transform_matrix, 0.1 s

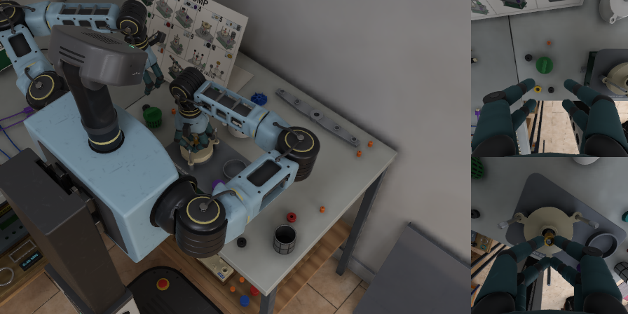R 316 65 144, 0 0 -100, 51 -86 0, 10, tips 19 -13 130, 19 13 131, -19 7 128, -19 -5 129. L 344 285 202, 0 0 -100, 0 -100 0, 42, tips 18 29 131, 19 -29 131, -19 -29 131, -19 29 131. Base. Camera -216 -598 1230, 43 41 -81, 69 -72 0
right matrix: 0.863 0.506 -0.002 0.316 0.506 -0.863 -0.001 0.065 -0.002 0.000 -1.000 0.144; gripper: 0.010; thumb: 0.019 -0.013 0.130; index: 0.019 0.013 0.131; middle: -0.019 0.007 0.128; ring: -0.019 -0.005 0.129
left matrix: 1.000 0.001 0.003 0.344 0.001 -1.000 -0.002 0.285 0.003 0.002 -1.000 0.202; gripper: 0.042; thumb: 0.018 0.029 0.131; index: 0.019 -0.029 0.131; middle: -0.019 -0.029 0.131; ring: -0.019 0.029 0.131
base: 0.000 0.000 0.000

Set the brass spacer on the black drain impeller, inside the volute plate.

right matrix: 0.863 0.505 -0.002 0.316 0.505 -0.863 0.000 0.065 -0.002 0.000 -1.000 0.136; gripper: 0.000; thumb: 0.019 -0.005 0.127; index: 0.019 -0.001 0.125; middle: -0.019 0.000 0.125; ring: -0.019 0.002 0.125
left ring: -0.019 0.028 0.132
